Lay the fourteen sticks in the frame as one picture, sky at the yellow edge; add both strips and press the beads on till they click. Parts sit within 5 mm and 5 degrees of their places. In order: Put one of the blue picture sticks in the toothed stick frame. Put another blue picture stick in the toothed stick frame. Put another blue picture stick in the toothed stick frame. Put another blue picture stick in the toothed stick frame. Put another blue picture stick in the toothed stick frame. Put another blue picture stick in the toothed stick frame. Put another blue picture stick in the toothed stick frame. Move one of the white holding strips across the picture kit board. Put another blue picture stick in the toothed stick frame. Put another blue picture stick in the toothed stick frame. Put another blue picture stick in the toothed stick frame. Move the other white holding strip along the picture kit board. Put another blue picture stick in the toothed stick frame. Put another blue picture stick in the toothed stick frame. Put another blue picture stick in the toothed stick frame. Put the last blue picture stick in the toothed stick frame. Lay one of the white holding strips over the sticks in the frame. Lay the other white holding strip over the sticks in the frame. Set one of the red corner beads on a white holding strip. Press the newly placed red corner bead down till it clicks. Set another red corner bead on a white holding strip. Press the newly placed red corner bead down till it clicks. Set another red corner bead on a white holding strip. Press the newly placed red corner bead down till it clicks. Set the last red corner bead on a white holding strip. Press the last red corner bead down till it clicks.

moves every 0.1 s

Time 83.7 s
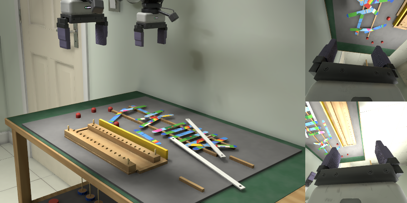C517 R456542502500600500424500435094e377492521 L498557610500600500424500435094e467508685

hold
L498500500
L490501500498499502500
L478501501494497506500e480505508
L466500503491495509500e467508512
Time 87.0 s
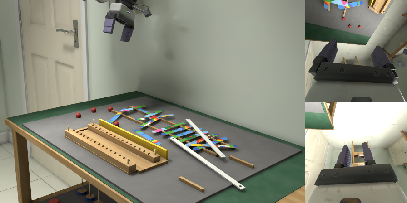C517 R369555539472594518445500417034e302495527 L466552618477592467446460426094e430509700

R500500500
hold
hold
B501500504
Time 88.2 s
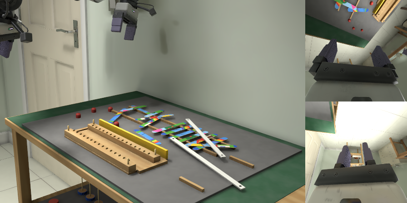C517 R388555532468594514460500408034e328495508 L471552627483592464460460417094e420509702

B521495567
B524494572
B525493575
B526491578
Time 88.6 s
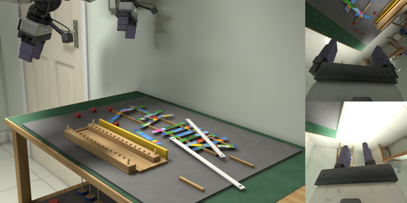C517 R416555527466594506482500402034e359495490 L474552639492592461481460410094e408509700

B526489580
B527487582
B526485584
B525483584
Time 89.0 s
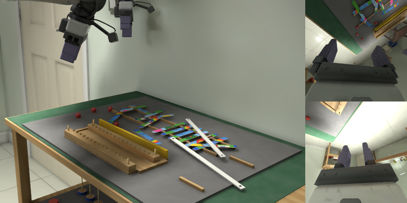C517 R444555526466594497507500400034e398495476 L473552649502592460503460408094e394509691

B524482583
B522481581
B520480579
B518480576
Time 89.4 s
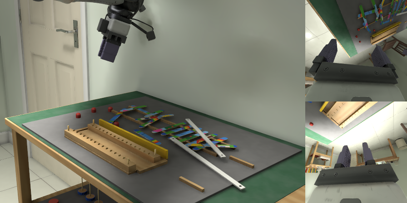C517 R469555529467594489531500405034e437495470 L467552655512592462526460412094e380509677

B516481573
R500500500 B513481568
B511482563
B510484558
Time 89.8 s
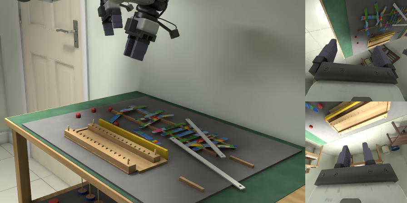C517 R487555535470594482550500414034e468495471 L459552658519592465543460419094e370509662

B507485551
B505487545
B505490538
B504492530
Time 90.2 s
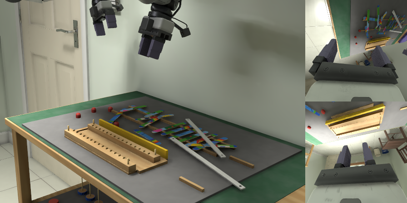C517 R498555541473594478562500421034e488495475 L453552659524592468554460426094e363509650

B502493523
B501495515
hold
hold
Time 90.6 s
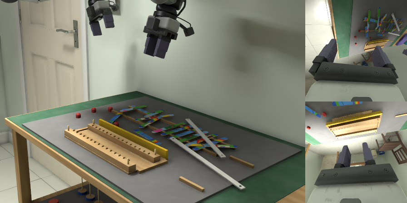C517 R501555543474594477566500425034e494495476 L450552659526592470558460429094e361509645

hold
hold
hold
R500501500 L500501500
R500507500e500507500 L500507500e500507500
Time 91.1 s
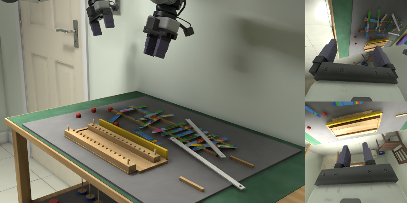C517 R501555543474594477565500424034e494495476 L450552659526592470558460429094e361509646

R500515500e500516500 L500515500e500516500
R499522500e500522500 L500522500e500521500
R500526500e499523501 L500526500e500522499
R500526500e499522501 L500525500e500521499
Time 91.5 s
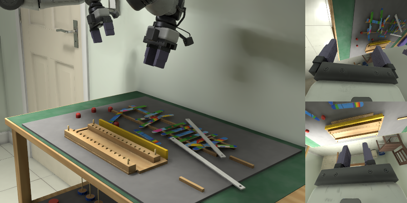C517 R501565543474594477565500424034e494503476 L450561659526592470558460429094e361517645

R500521500e500521500 L500521500e500520500
R500519500e500520500 L500520500e500520500
R500517500e501519499 L500517500e500520501
R500510500e502515499 L500510500e499517501
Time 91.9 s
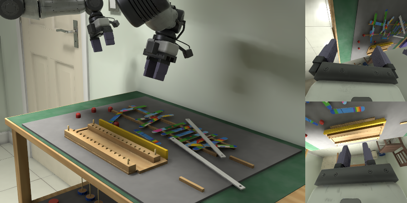C517 R501573543474594477565500424034e494512476 L450569659526592469558460429094e361526645

hold
hold
hold
hold
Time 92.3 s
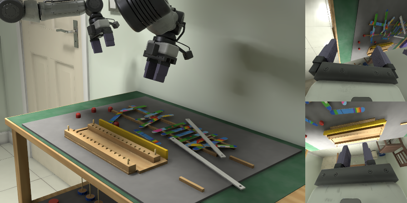C517 R501574543474594477565500424034e494513476 L450571659526592470558460429094e361528646

R500501500501500499500
R501501501504500495500 L499500501
R502501502508500491500 L497500503
R502502503511500488500 L495499505
